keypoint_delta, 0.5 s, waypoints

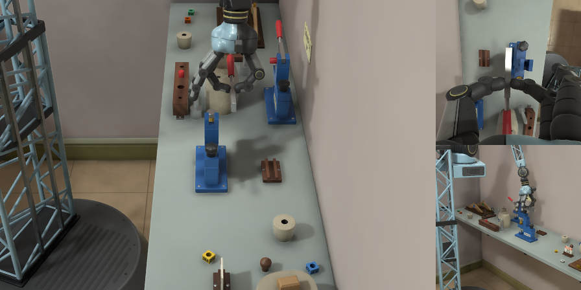R 44 903 1398, -3 96 -28, -100 -4 -2, 6, tips 0 -17 157, 30 95 176, 0 12 160, -30 99 175. Base. Camera 1136, 1 61 79, 100 -1 0

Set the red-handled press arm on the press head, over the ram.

R447526519492499501505499501t500508496i500500500m500488493r500500500 B500500500
